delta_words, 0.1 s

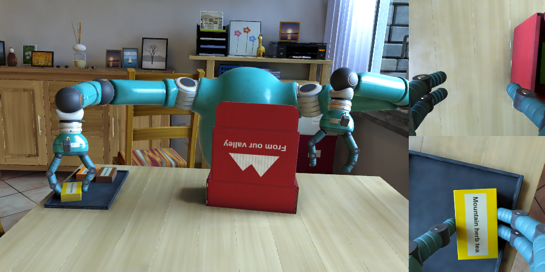R -343 394 975, 5 98 -20, -96 -1 -27, 45, tips 0 -32 145, 12 31 147, -12 31 146. L 357 315 1014, -13 96 -24, -99 -10 13, 74, tips 0 46 145, 12 -45 146, -12 -45 146. Base. Camera 422, 1 24 97, 100 -3 0

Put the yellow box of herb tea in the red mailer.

R up 26 tipaway 0 close 14t500510498i500492499m500493498 L right 0t500500500i500500500m500500500 B500500500
